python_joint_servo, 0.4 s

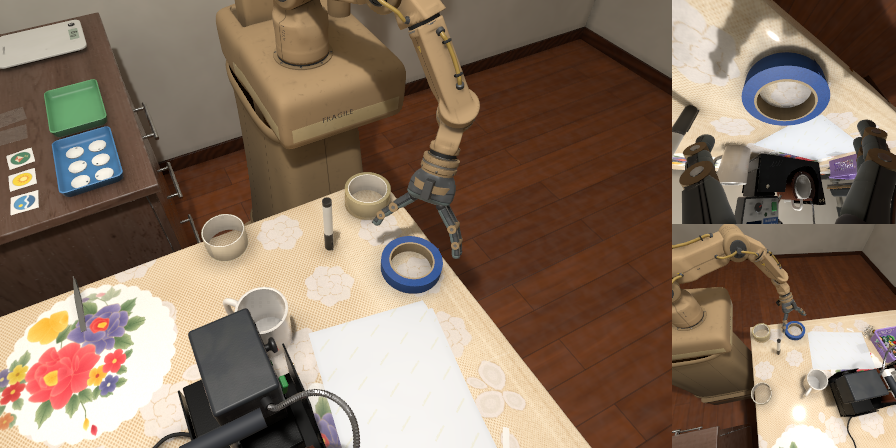R joints -18 68 76 -62 44 12, 481 23 76, 29 -41 -86, 81 59 -1, 106, tips 0 -75 115, 10 75 116, -10 75 116. Torso joints 475. Camera 883 -314 738, -58 26 -77, 44 90 -2
arm.servo_j([-0.312, 1.180, 1.327, -1.090, 0.775, 0.208])
arm.gripper.move(0.106)
arm.move_thumb(0.000, -0.075, 0.115)
arm.move_index(0.010, 0.075, 0.116)
arm.move_middle(-0.010, 0.075, 0.116)
torso.move(0.475)

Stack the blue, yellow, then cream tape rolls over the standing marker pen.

arm.servo_j([-0.319, 1.299, 1.169, -1.123, 0.866, 0.234])
arm.move_index(0.010, 0.074, 0.115)
arm.move_middle(-0.010, 0.074, 0.115)
